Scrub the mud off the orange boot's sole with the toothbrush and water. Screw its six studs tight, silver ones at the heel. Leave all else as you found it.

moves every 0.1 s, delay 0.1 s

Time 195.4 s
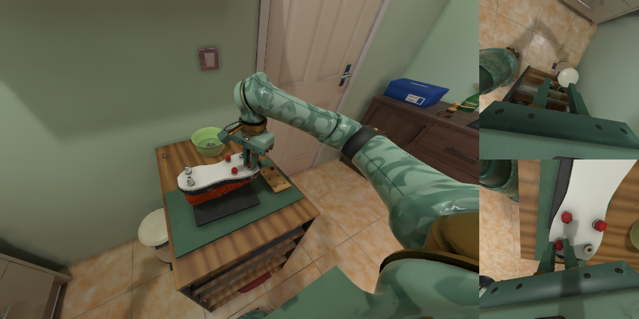C542 R506588340500600500424500565016e573559331 L361575273489599509440486579034e368540199 E474543

hold
hold
hold
R500500500500525500500
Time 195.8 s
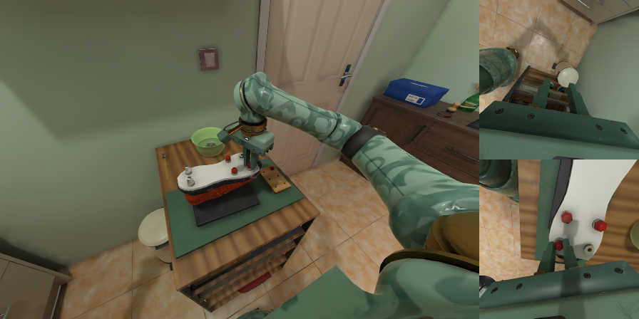C542 R506588340500600500424500565016e573559331 L361575273489599509440486579034e368540199 E474543

R500500500500550500500
R500500500500560500500
R500500500500560500500
R500500500500560500500
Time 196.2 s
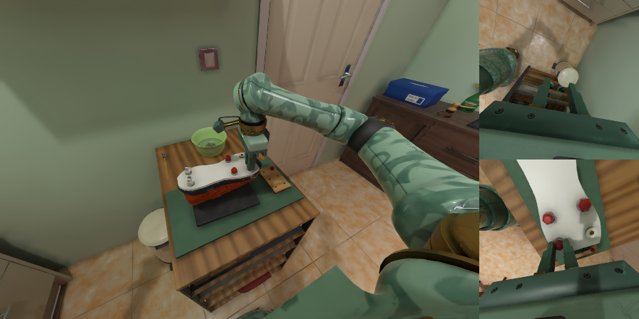C542 R506589340500600500484500599016e575554331 L361575273489599509440486579034e367540199 E474543

R500500500500560500500e505488500
R500500500500560500500
R500500500500560500500
R500500500500560500500
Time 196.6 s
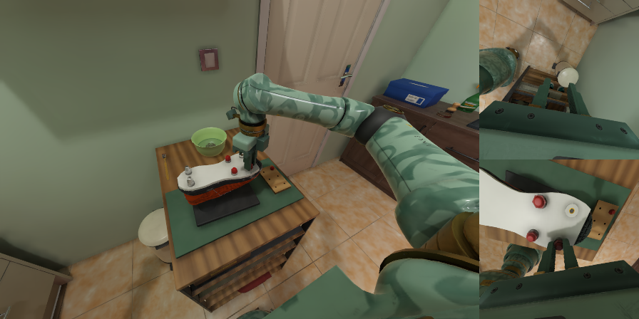C542 R506589341500600500567500574016e577547332 L361575273489599509440486579034e367540199 E474543

R500500499500561500500
R500500499500561500500
R500500499500559500500
R500500499500560500500
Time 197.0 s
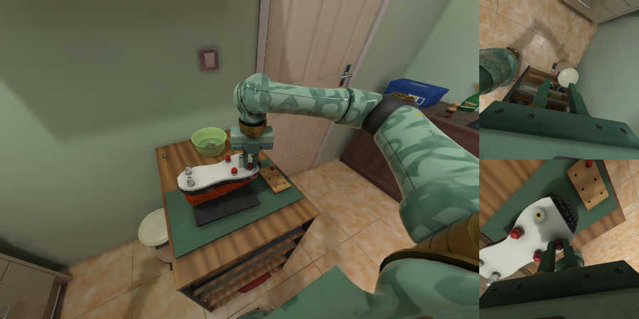C542 R506589340500600500599500483016e578539332 L361575273489599509440486579034e367540199 E474543

R500500499500561500500
R500500499500560501500
R500500499499559501500
R500500499499559500500
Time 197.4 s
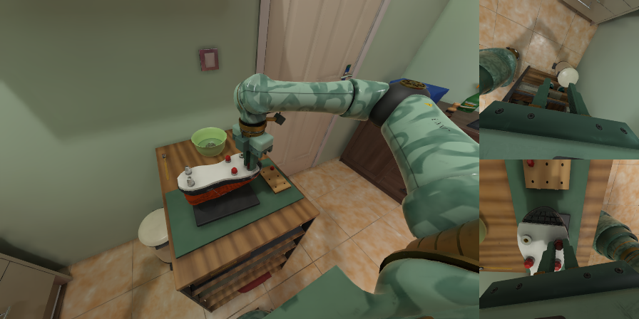C542 R506589340500600500549500413016e578533331 L361575273489599509440486579034e368540199 E474543

R500500499499561500500
R500500499500561500500
R500500499500560500500
R499500499499559501500
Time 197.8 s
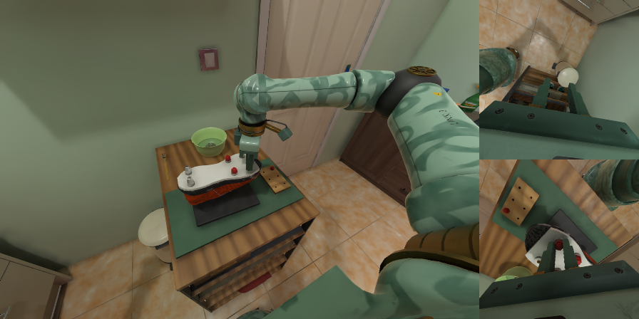C542 R506589340500600500461501408016e578527331 L361575273489599509440486579034e368540199 E474543

R499500499499560501500
R499500499500561500500
R499500499499560500500
R499500499499560501500
